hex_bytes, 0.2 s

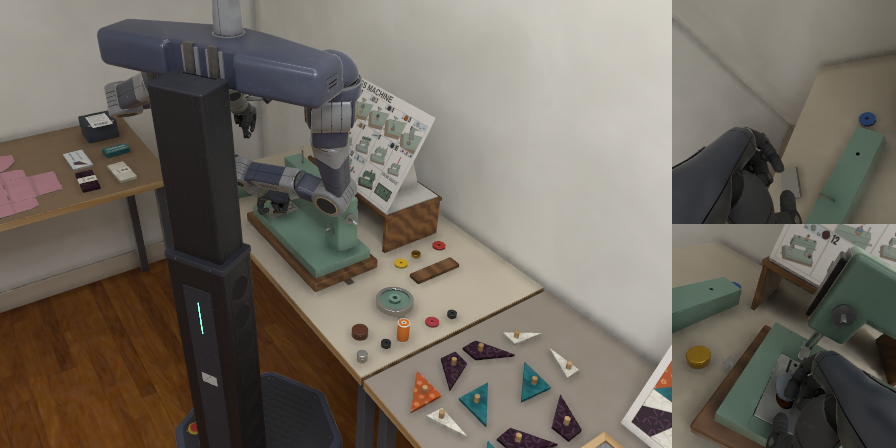R -187 1036 1609, -12 98 17, 84 1 54, 9, tips 18 30 107, 18 65 108, 7 43 74, -10 40 66, -21 39 60. L -271 888 1836, 0 100 0, -13 0 -99, 12, tips 17 -28 106, 18 -66 108, 6 -44 74, -10 -40 66, -22 -39 59. Base. Camera 1879, 0 56 83, 100 -1 0

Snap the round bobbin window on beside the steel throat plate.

7F87E37FA800800800E70800800800800800800800800800800800800800800800800800800800800800E09800800800800800800800800800800800800800800800800800800
